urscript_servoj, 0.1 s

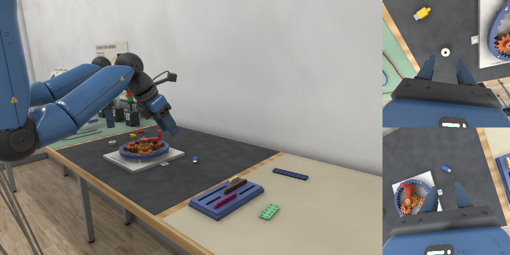R joints -1 -8 125 -6 -86 -164, 480 -233 135, 52 -10 -85, -27 -96 -5, 42. L joints -9 16 95 1 -108 157, 526 138 93, 3 -3 -100, -54 -84 0, 53. Torso joints 717. Base. Camera -119 -811 360, 75 61 -26, 63 -78 -4
servoj([-0.0147, -0.1456, 2.1839, -0.1065, -1.4939, -2.8572]) # right
rq_move(140) # right
servoj([-0.1625, 0.2755, 1.6499, 0.0210, -1.8919, 2.7366]) # left
rq_move(112) # left
set_torso([0.717])
set_base([0.000, 0.000, 0.0000])

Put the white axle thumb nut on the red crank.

servoj([0.1382, -0.1578, 2.2031, -0.0495, -1.4980, -2.8428]) # right
servoj([-0.1732, 0.2833, 1.5874, -0.0026, -1.8692, 2.7395]) # left
set_base([0.000, 0.000, 0.0001])
